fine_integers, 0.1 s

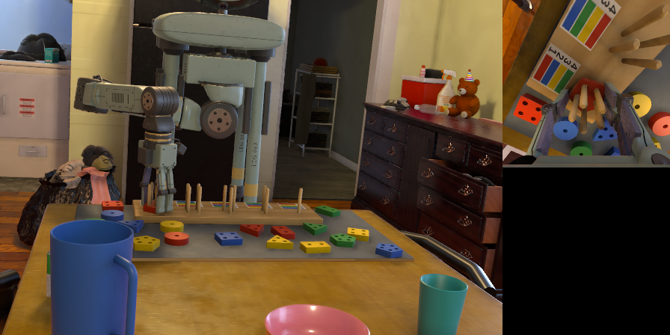R 560 -183 48, 0 0 -100, 78 62 0, 57. Base. Camera 2036 -239 451, -96 19 -20, 17 98 8
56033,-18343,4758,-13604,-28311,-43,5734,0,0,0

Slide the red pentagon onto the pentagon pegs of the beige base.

56039,-18344,4675,-13604,-28309,-42,7267,-4,2,0
